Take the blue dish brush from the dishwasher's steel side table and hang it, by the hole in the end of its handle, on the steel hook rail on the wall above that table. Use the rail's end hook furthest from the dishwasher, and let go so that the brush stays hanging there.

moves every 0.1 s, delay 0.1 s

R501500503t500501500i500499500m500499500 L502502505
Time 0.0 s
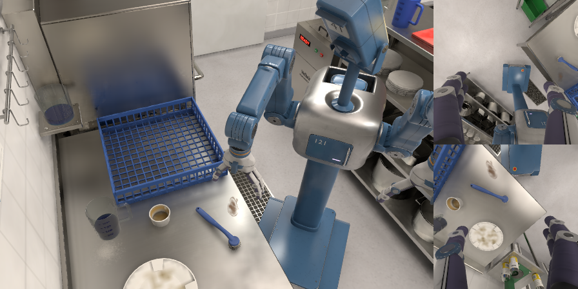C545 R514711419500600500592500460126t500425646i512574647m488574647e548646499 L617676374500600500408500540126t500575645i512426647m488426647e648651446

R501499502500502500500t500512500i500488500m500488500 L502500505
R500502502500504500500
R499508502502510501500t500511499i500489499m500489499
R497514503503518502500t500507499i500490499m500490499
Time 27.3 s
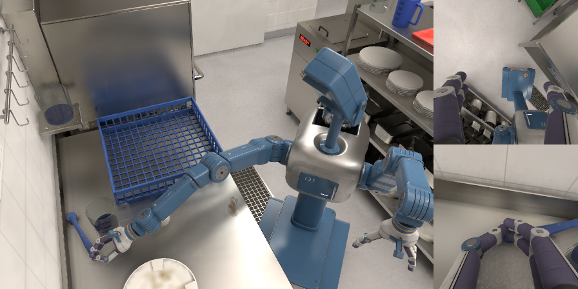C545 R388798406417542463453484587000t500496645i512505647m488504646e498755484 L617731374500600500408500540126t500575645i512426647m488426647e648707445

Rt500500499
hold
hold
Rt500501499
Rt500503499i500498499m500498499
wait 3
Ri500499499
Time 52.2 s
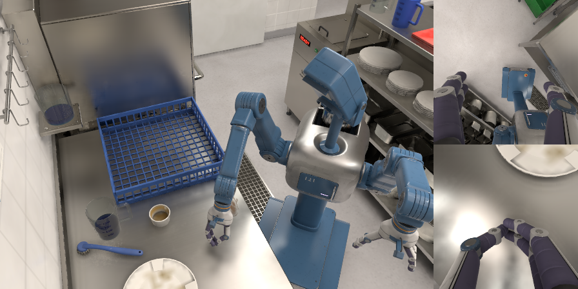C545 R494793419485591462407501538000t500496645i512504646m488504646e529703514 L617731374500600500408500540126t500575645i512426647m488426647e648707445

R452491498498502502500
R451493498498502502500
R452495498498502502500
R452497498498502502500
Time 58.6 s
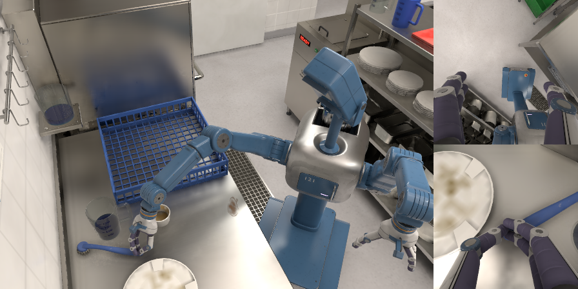C545 R427797411474584452413500549000t500496645i512504646m488504646e499733500 L617731374500600500408500540126t500575645i512426647m488426647e648707445

R502500505
hold
R501500504
R501501504
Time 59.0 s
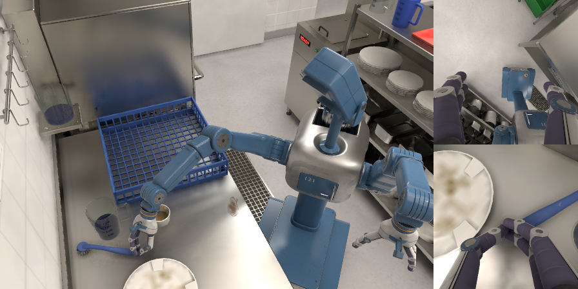C545 R427798411474584452413500549000t500496645i512504646m488504646e499733500 L617731374500600500408500540126t500575645i512426647m488426647e648707445

hold
hold
hold
R502502504
hold
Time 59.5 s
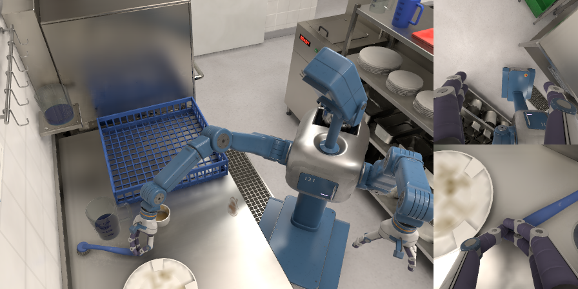C545 R427798411474584452413500549000t500496645i512504646m488503646e499733500 L617731374500600500408500540126t500575645i512426647m488426647e648707445

R501499504t500503499
R501499504
Rt500502499
hold
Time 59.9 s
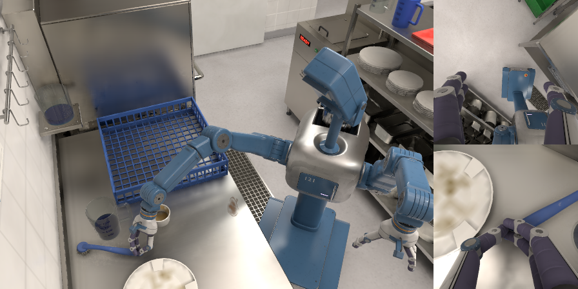C545 R427798411474584452413500549000t500496645i512504646m488503646e499733500 L617731374500600500408500540126t500575645i512426647m488426647e648707445

hold
hold
hold
hold
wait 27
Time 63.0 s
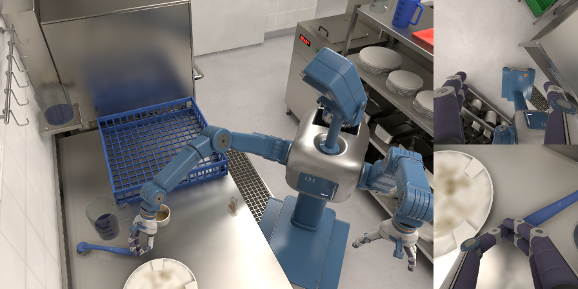C545 R427798411474584452413500549000t500496645i512504646m488503646e499733500 L617731374500600500408500540126t500575645i512426647m488426647e648707445

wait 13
R502501505m500499499
R502502505
Rm500499500
R504501504500500500500
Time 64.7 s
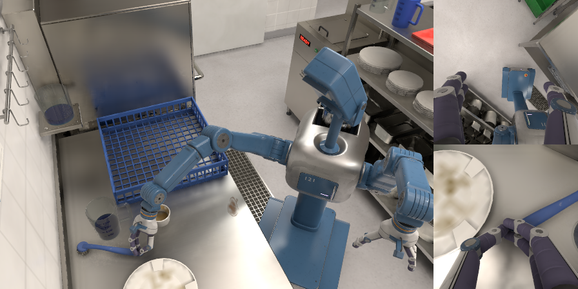C545 R427798412474584452413500549000t500496645i512504646m488503646e499733500 L617731374500600500408500540126t500575645i512426647m488426647e648707445

R508501505
R511501506501499500500
R514501507501498499500
R516501507501498499500
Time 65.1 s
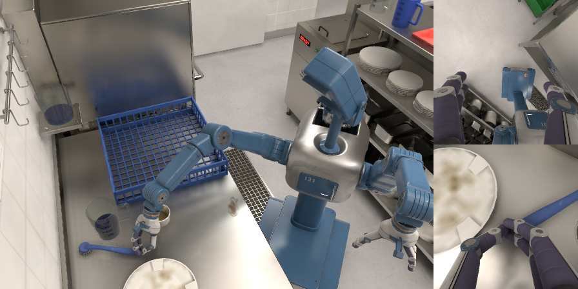C545 R430798412474584452412500547000t500496645i512504646m488504646e500731502 L617731374500600500408500540126t500575645i512426647m488426647e648707445

R517501508502498499500
R518501508
R517501508501498499500
R516501508501498499500
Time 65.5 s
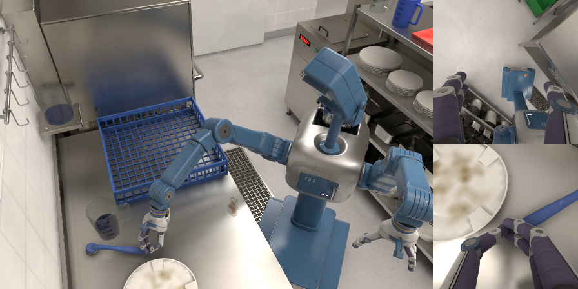C545 R437798414476585452411500545000t500496645i512504646m488504646e501727506 L617731374500600500408500540126t500575645i512426647m488426647e648707445

R512501507501499499500
R509501506
R505501505501500499500
hold
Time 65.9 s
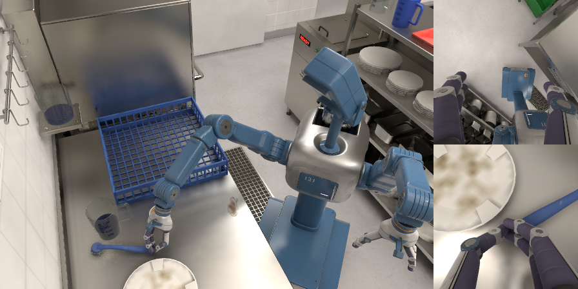C545 R441798415478585453410501543000t500496645i512504646m488504646e501725509 L617731374500600500408500540126t500575645i512426647m488426647e648707445

hold
hold
hold
hold
hold
hold
hold
Rt500503499
Rm500498499
hold
hold
Rt500502499
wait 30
R504501504m500499500
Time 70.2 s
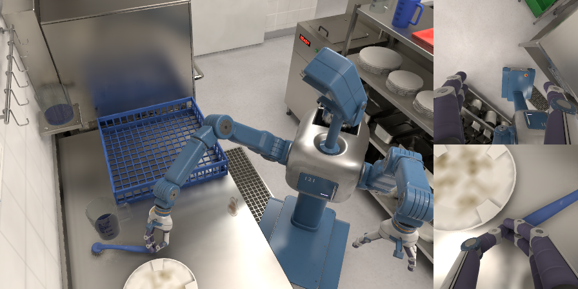C545 R441798415478586453410501543000t500496645i512504646m488504646e501725509 L617731374500600500408500540126t500575645i512426647m488426647e648707445

R507501505501499500500
R512501506
R517501508501498499500
R523501509502497499500
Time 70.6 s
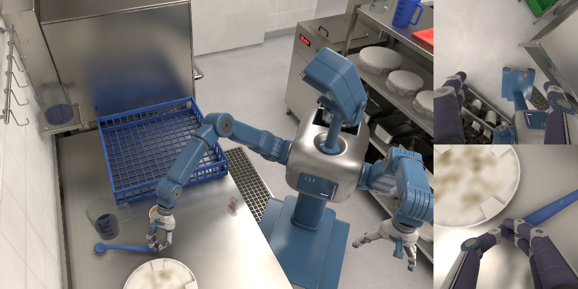C545 R444798416479586453409500541000t500496645i512504646m488504646e502724511 L617731374500600500408500540126t500575645i512426647m488426647e648707445

R527501510502497499500
R530501511502497499500
R531501511502498499500m500498499
R531501511503498498500
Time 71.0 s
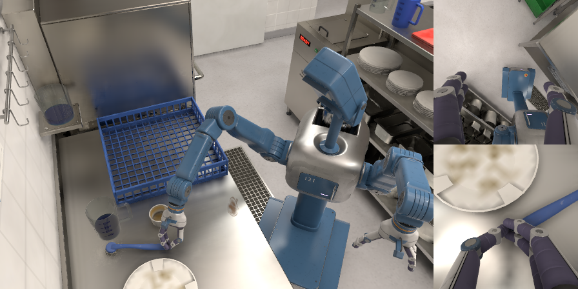C545 R456798419482587454407500537000t500496645i512504646m488504646e504720516 L617731374500600500408500540126t500575645i512426647m488426647e648707445

R531501511503498498500
R532501510502498499500
R532501509502499499500
R532501508502499498500
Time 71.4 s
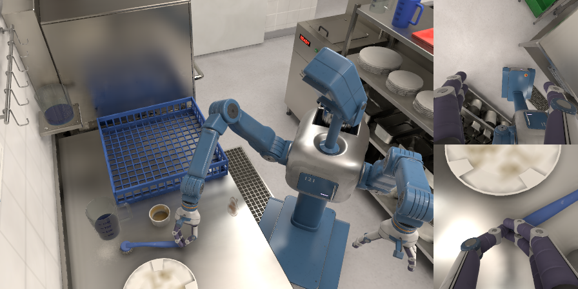C545 R469798422484589457406500534000t500496645i512504646m488504646e507716520 L617731374500600500408500540126t500575645i512426647m488426647e648707445

R532501506502500498500
R532501505502501499500
R531501504502501499500
R531501503501501499500
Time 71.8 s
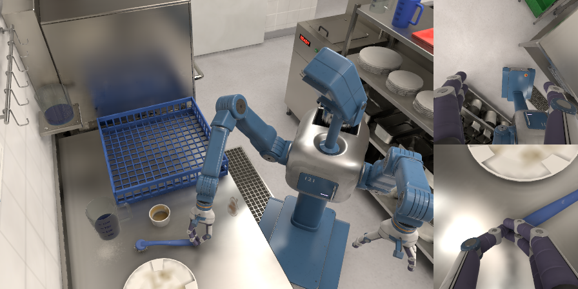C545 R483798423485590459406500535000t500496645i512504646m488504646e514711521 L617731374500600500408500540126t500575645i512426647m488426647e648707445

R531501501501502499500
R532501499501503499500
R531501498501503499500
R529501497501503499500
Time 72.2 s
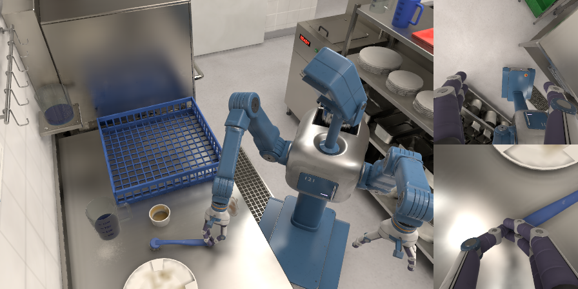C545 R496798422484591461407500538000t500496645i512504646m488504646e526704516 L617731374500600500408500540126t500575645i512426647m488426647e648707445

R526501497501503499500
R522501497501502498500
R517501498501501498500m500498500
R511501499500501499500
